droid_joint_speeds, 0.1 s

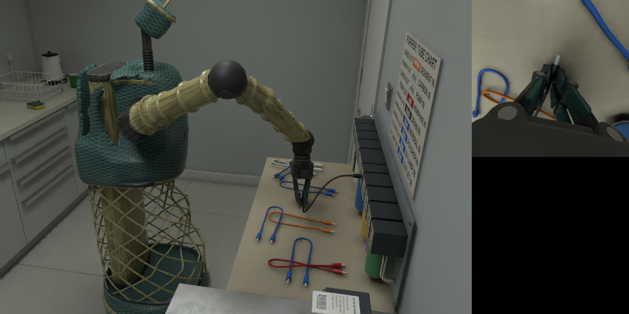R joints 125 29 35 110 -77 -60 -39, 713 -212 855, 5 -23 -97, 98 21 0, 13. Torso joints 585. Base. Camera 689 -1680 1688, -14 90 -41, 99 16 0

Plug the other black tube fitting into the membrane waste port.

[0.00, 0.00, 0.00, 0.00, 0.00, 0.00, 0.00, 1.00, 0.000, 0.000, 0.000, 0.00]
